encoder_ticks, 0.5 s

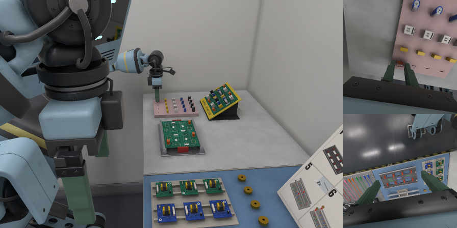R joints 47 128 30 102 140 -114 31, 317 -385 347, 0 0 -100, 0 100 0, 110. L joints 136 88 -91 100 -88 98 12, 436 550 37, 1 0 -100, 0 -100 0, 25. Torso joints 256. Base. Camera 392 -643 570, 9 88 -47, 100 -10 1
2584,3501,2387,3212,3645,750,2396,110,3596,3049,1011,3183,1044,3162,2183,25,256,0,0,2048

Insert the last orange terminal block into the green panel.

2584,3501,2387,3212,3645,750,2396,110,3596,3049,1013,3183,1044,3164,2183,8,256,0,0,2048
